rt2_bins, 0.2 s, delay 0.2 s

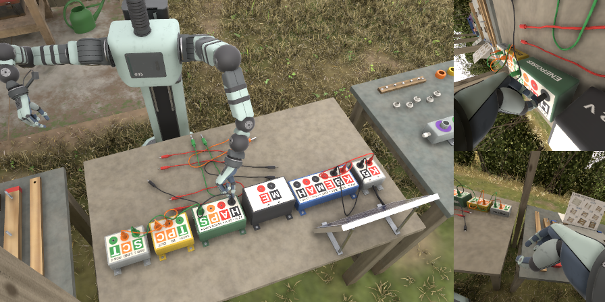R 350 -368 255, 5 53 -85, 99 -10 0, 14, tips 12 21 104, 13 58 105, 6 36 62, -8 34 55. L 618 303 108, 63 32 -71, -24 95 22, 0, tips 9 -33 104, 14 -44 106, 5 -37 55, -9 -35 49. Base. Camera 1229 254 1238, -58 3 -81, 6 100 0

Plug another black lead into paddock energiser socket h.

0 128 128 128 128 128 128 210 128 128 128 128 128 128 128 128 128 128 128 128 128 128 128 128 128 128 255 128 128 128 128 128 128 128 128 128 128 128 129 128 128 128
